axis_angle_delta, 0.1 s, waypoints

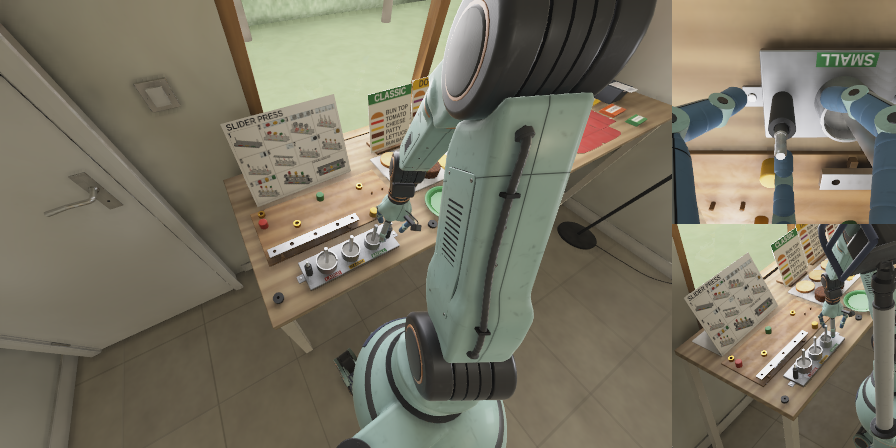R 304 -182 59, -3 0 -100, 53 85 -1, 67, tips 0 -42 147, 36 20 147, -36 21 146. Base. Head -30 55. Camera 34 174 670, 50 -29 -82, -50 -87 0

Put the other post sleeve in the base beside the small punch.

position: 0.0 0.0 0.0; gripper: 6.9; thumb: 0.0 -0.1 0.0; index: 0.2 0.2 0.0; middle: 0.0 0.0 0.0
base: 0.0 0.0 0.0
head: 0.4 -0.1
